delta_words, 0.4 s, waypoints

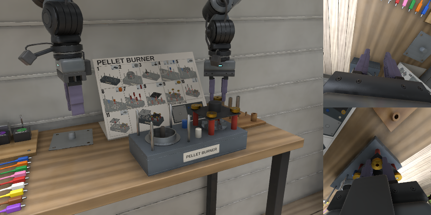R 179 229 799, -1 100 0, 99 0 -16, 27. L -218 185 587, 0 100 0, -51 0 86, 36. Base. Camera 373, -1 31 95, 100 3 0

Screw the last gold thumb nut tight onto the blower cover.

R down 5 away 1 close 10 B500500500
